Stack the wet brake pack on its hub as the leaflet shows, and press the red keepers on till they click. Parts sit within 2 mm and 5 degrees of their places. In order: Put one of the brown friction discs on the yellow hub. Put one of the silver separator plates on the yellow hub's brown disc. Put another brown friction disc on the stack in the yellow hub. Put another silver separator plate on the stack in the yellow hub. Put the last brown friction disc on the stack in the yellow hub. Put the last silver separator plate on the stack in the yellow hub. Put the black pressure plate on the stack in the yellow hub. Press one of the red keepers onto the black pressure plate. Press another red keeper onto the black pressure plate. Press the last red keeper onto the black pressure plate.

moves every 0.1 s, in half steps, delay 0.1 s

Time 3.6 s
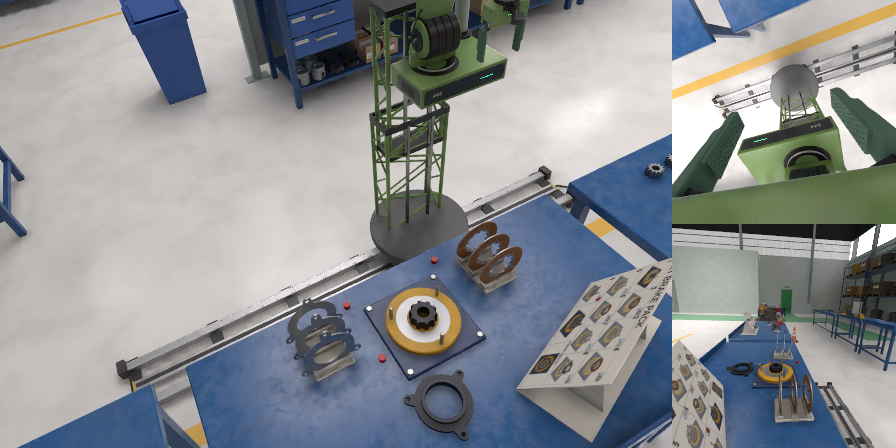C547 R596677563500600500407500462104e569525631

hold
B500499496
B500495487
B500490474
B501485461
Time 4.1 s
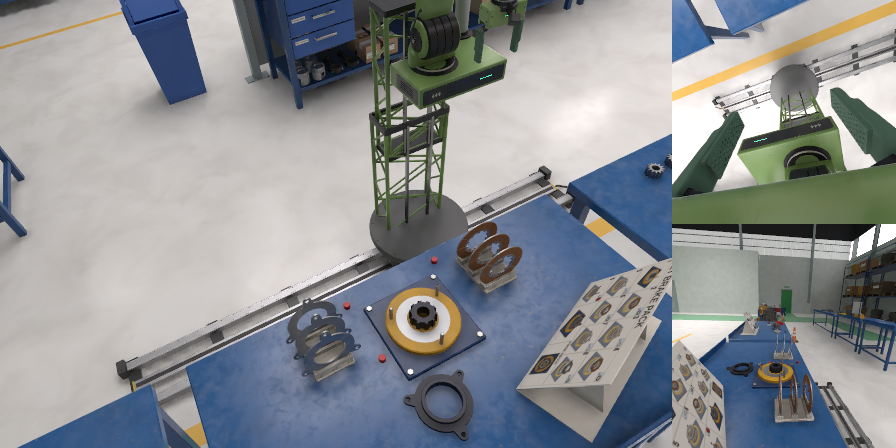C547 R591677561500600500406500466104e566525630

B501480449
B501477439
B503474431
B505472426
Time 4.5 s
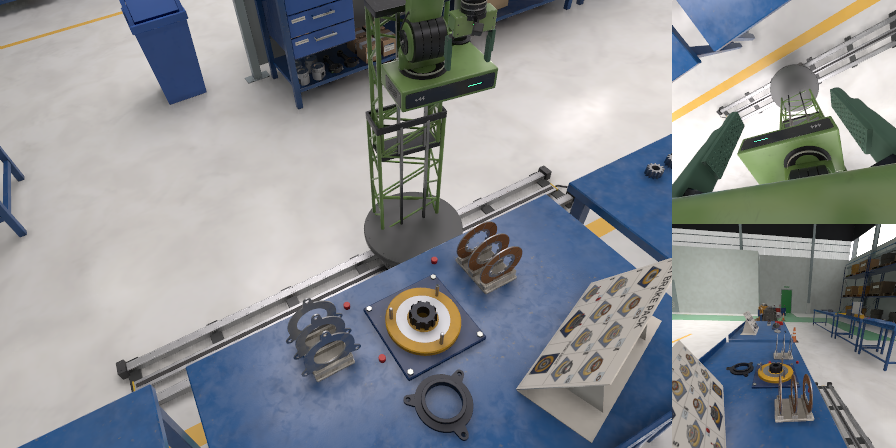C547 R566677552500600500401500483104e553525625

B507471424
B509472424
B510473426
B510475431
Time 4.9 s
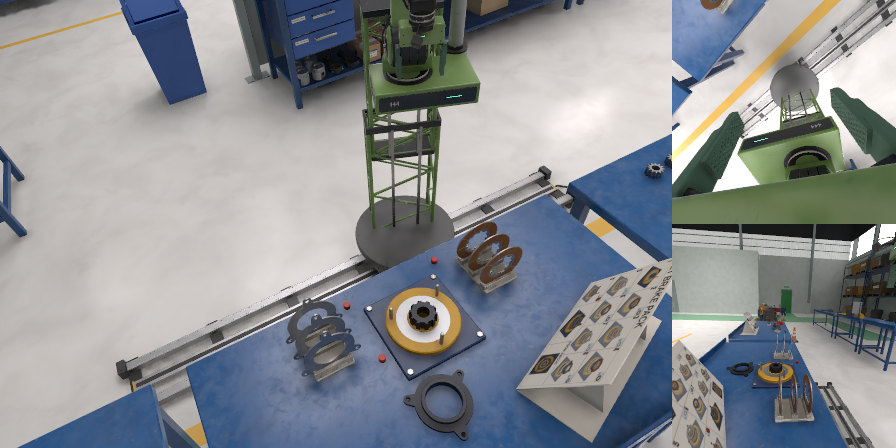C547 R532677545500600500400500505104e536525618

B510478438
B510483447
B508487458
B506491470
